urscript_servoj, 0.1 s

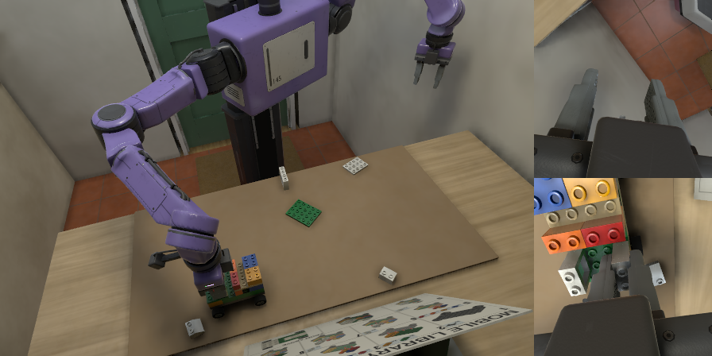R joints 104 81 70 84 -56 -102 -30, 475 -546 103, 0 0 -100, 90 -44 0, 15. L joints 169 6 -12 126 7 -50 -69, 396 328 176, 0 0 -100, -95 -30 0, 48. Torso joints 699. Base. Camera 829 -623 754, -58 39 -71, 64 76 -10
servoj([1.8160, 1.4209, 1.2267, 1.4667, -0.9727, -1.7792, -0.5272]) # right
rq_move(214) # right
servoj([2.9506, 0.1105, -0.2178, 2.1933, 0.1290, -0.8641, -1.1986]) # left
rq_move(123) # left
set_torso([0.699])
set_base([0.000, 0.000, 0.0000])

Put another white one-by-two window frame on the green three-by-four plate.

servoj([1.8108, 1.4274, 1.2223, 1.4741, -0.9810, -1.7648, -0.5328]) # right
rq_move(255) # right
set_base([0.000, 0.000, 0.0003])
